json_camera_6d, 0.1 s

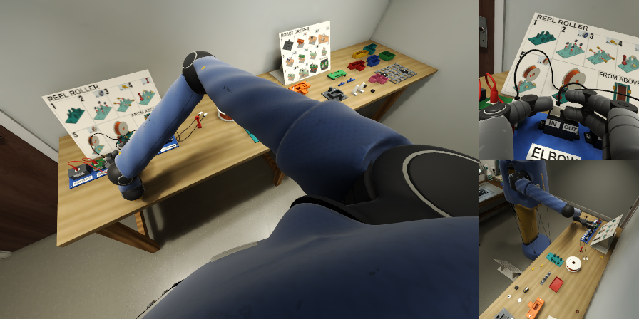R -549 -49 818, -56 -63 54, 81 -56 18, 16, tips 0 -20 158, 15 19 160, -15 18 160. Base. Camera 1559, 0 -57 -82
{"arm": {"position": [-0.549, -0.049, 0.818], "rotation": [-0.191, -0.537, -0.822, 0.808, -0.561, 0.179], "gripper": 0.016, "thumb": [0.000, -0.020, 0.158], "index": [0.015, 0.019, 0.160], "middle": [-0.015, 0.018, 0.160]}, "base": [0.000, 0.000, 0.000]}

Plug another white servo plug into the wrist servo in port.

{"arm": {"position": [-0.547, -0.048, 0.816], "rotation": [-0.191, -0.537, -0.822, 0.808, -0.561, 0.179], "gripper": 0.021, "thumb": [0.000, -0.024, 0.158], "index": [0.015, 0.023, 0.160], "middle": [-0.015, 0.022, 0.159]}, "base": [0.000, 0.000, 0.000]}
